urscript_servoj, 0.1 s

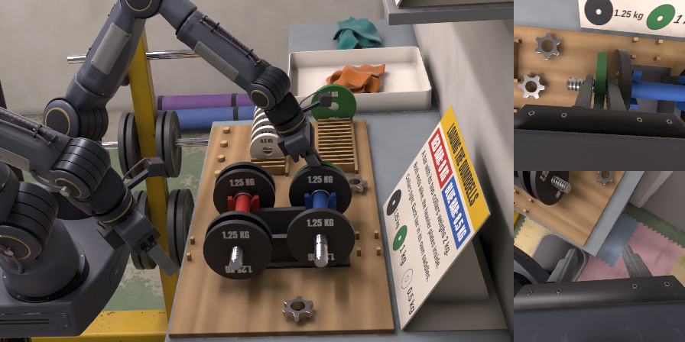R joints 5 -17 -17 121 -1 54 -61, 327 -319 1072, 36 25 -90, 57 -82 0, 69. L joints -24 40 -15 92 -29 30 33, 594 121 967, 44 0 -90, 0 -100 0, 19. Torso joints 519. Base. Camera 607 -1433 1853, -8 87 -49, 100 6 -7
servoj([0.0935, -0.2945, -0.2934, 2.1076, -0.0141, 0.9485, -1.0566]) # right
rq_move(96) # right
servoj([-0.4269, 0.6899, -0.2666, 1.6099, -0.5147, 0.5318, 0.5773]) # left
rq_move(211) # left
set_torso([0.519])
set_base([0.000, 0.000, 0.0000])

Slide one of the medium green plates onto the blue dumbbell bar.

servoj([0.0934, -0.2940, -0.2933, 2.1065, -0.0140, 0.9493, -1.0564]) # right
servoj([-0.4269, 0.6909, -0.2660, 1.6113, -0.5140, 0.5333, 0.5769]) # left
rq_move(190) # left
set_base([0.000, 0.000, -0.0003])
